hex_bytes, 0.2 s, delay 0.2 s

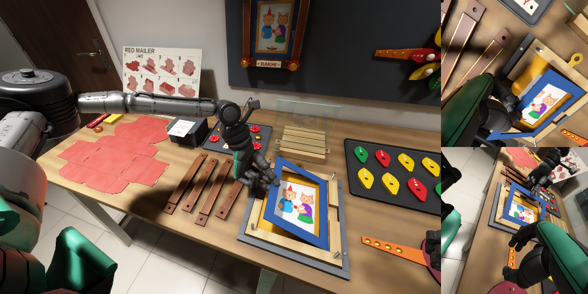R 344 361 86, 0 100 0, -77 0 64, 35, tips 15 22 124, 24 72 125, 7 72 125, -10 40 66, -21 39 60. L 107 405 297, 72 45 -54, 36 -89 -27, 0, tips 14 -40 124, 21 -52 126, 4 -51 124, -10 -43 56, -22 -42 51. Base. Head 30 35. Camera 481, -5 67 74, 100 7 0

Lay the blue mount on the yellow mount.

800800800800800800A17800800800800800800800800800800800800800800800800800800800800800FFF800800800800800800800800800800800800800800800800800800800800
